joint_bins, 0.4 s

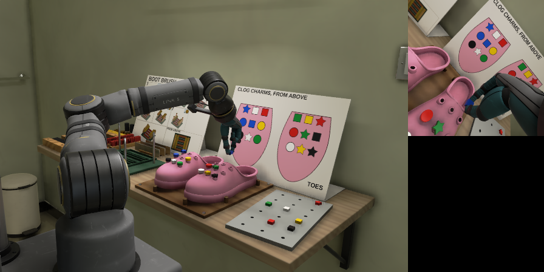R joints -70 79 -103 99 98 70 -37, 560 116 128, 0 0 -100, 100 6 0, 4, tips 13 27 105, 14 49 106, 5 38 53. Torso joints 531. Base. Camera -238 -530 420, 71 67 -24, 69 -72 3

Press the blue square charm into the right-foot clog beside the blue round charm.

93 142 116 111 108 132 193 0 128 128 128 128 128 128 128 128 128 128 128 128 128
